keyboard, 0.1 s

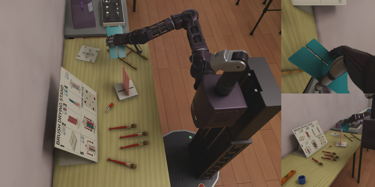R -85 1068 1017, -30 75 59, -94 -15 -29, 81, tips 12 -15 101, 18 93 103, 3 91 104, -11 93 100, -24 85 87. Base. Camera 1240, 4 84 53, 100 -5 0

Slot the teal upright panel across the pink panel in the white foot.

> r10 x1
